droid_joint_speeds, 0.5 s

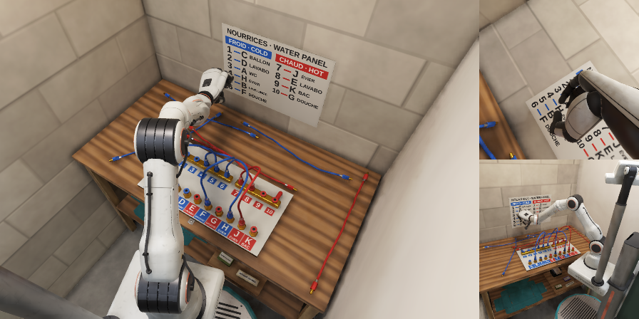R joints -11 35 96 42 -36 -37, 888 87 243, 62 -28 -73, 78 22 58, 9, tips 24 45 155, 25 90 157, 9 62 105, -14 57 94, -30 56 85. Torso joints 587. Base. Camera -89 -226 1124, 58 14 -80, 24 -97 0

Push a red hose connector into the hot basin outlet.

[-0.26, 0.15, -0.13, 1.38, 0.15, -0.28, 0.93, 0.000, 0.000, 0.000, 0.000, 0.000, 0.000, 0.000, 0.000, 0.000, 0.000, 0.000, 0.000, 0.000, 0.000, 0.000, 0.000, 0.000, 0.000, 0.000]
